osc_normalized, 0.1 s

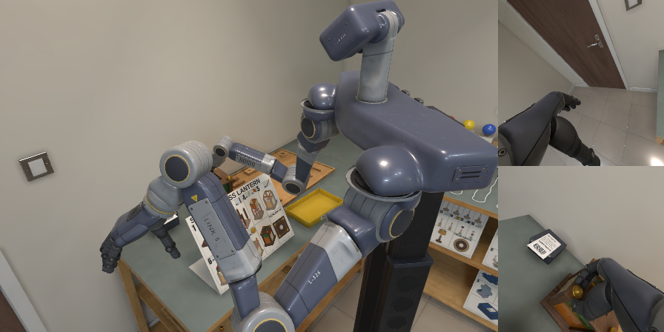R 486 -491 210, -1 0 -100, 76 -65 -1, 27, tips 15 25 124, 24 67 125, 6 67 125, -10 43 56, -22 42 51. L 535 210 504, 0 0 -100, -100 0 0, 96, tips 15 12 123, 21 -106 124, 4 -106 125, -13 -107 122, -28 -104 102. Base. Camera 338 689 963, -3 -87 -49, -100 6 -4

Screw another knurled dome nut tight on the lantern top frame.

[0.000, 0.000, 0.000, 0.001, 0.001, 0.294, 0.42, 0.000, 0.000, 0.000, 0.000, 0.000, 0.000, 0.000, 0.006, 0.000, 0.000, 0.000, 0.000, 0.003, -0.009, 0.008, 0.000, 0.000, 0.000, 0.000, 0.000, 0.000, -1.00, 0.000, 0.000, 0.000, 0.000, 0.000, 0.000, 0.000, 0.000, 0.000, 0.000, 0.000, 0.000, 0.000, 0.000, 0.000, 0.000, 0.000, 0.000]
